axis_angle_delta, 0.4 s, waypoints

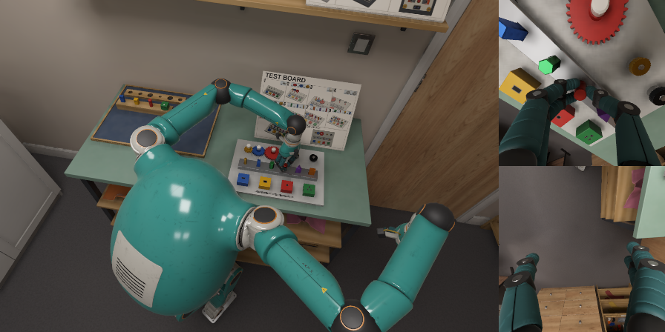R 271 -555 1013, 0 0 -100, 89 46 0, 126, tips 0 -75 146, 12 74 147, -12 74 147. L 465 -99 859, -1 0 -100, 94 -34 0, 7, tips 0 13 145, 12 -11 146, -12 -12 146. Base. Camera -239 -380 1824, 50 33 -80, 60 -79 5

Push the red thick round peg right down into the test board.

right position: 0.0 0.0 0.0; index: 0.0 0.0 0.0; middle: 0.0 0.0 0.0
left gripper: 0.0; thumb: 0.0 -0.4 -0.1; index: 0.0 0.3 -0.1; middle: 0.0 0.3 0.0
base: 0.0 0.0 0.0
